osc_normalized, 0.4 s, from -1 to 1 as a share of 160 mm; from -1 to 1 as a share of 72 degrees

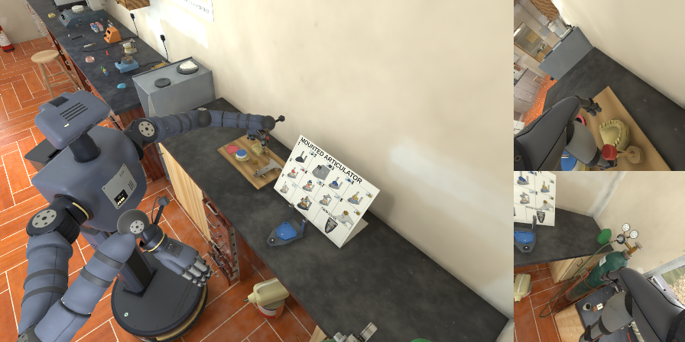R 472 -189 1169, 0 0 -100, 100 0 0, 96, tips 15 -12 123, 21 106 124, 4 106 125, -13 107 122, -28 104 102. L 414 655 926, 0 -1 -100, 80 -60 0, 81, tips 16 1 124, 24 -95 126, 7 -95 126, -10 -40 66, -21 -39 60. Base. Camera 780 -496 1973, -21 65 -73, 95 30 -1

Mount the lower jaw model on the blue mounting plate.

[0.000, 0.000, 0.000, 0.000, 0.000, 0.000, -1.00, 0.000, 0.000, 0.000, 0.000, 0.000, 0.000, 0.000, 0.000, 0.000, 0.000, 0.000, 0.000, 0.000, 0.000, 0.000, -0.001, 0.007, -0.042, 0.002, 0.002, 0.030, -0.70, 0.000, 0.000, 0.000, 0.000, 0.000, 0.000, 0.000, 0.000, 0.000, 0.000, 0.000, 0.000, 0.000, 0.000, 0.000, 0.000, 0.000, 0.000]
